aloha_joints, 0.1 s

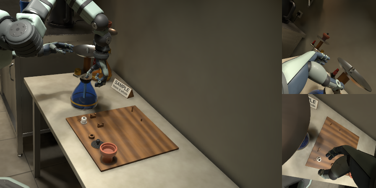R joints 128 -13 -55 122 -49 -20 47, 356 -335 210, -31 51 -80, 35 -72 -60, 41, tips 12 13 104, 20 66 105, 5 66 105, -8 34 55. L joints 77 16 54 112 -59 43 -37, 452 -138 270, 16 -99 -1, -99 -16 0, 76, tips 12 5 104, 18 -83 105, 3 -84 105, -10 -83 102. Torso joints 726. Base. Camera -751 -937 834, 84 28 -46, 39 -91 15
[1.337, 0.273, 0.944, 1.951, -1.038, 0.744, -0.637, 0.94, 0.012, 0.005, 0.104, 0.018, -0.083, 0.105, 0.003, -0.084, 0.105, -0.010, -0.083, 0.102, 2.226, -0.232, -0.967, 2.137, -0.847, -0.355, 0.826, 0.51, 0.012, 0.013, 0.104, 0.020, 0.066, 0.105, 0.005, 0.066, 0.105, -0.008, 0.034, 0.055, 0.726, 0.000, 0.000, 0.000]

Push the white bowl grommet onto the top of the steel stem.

[1.336, 0.272, 0.944, 1.951, -1.039, 0.744, -0.639, 0.94, 0.012, 0.005, 0.104, 0.018, -0.084, 0.106, 0.003, -0.084, 0.106, -0.010, -0.083, 0.102, 2.259, -0.245, -0.837, 2.254, -0.667, -0.110, 0.449, 0.51, 0.013, 0.012, 0.104, 0.020, 0.066, 0.105, 0.005, 0.066, 0.105, -0.008, 0.034, 0.055, 0.726, 0.000, 0.000, 0.000]
